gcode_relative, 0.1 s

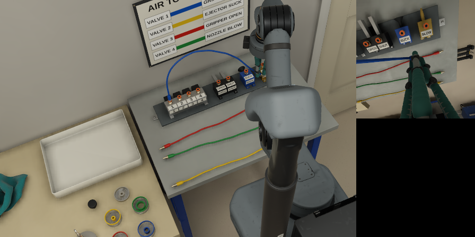R 636 -164 120, 9 1 -100, 47 -88 3, 15. Base. Camera -339 367 1403, 57 -11 -81, -35 -93 -13

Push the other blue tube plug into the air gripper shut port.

G91 G1 X2.3 Y7.0 Z3.1 A3.1 B-1.7 C-2.1 S5.9
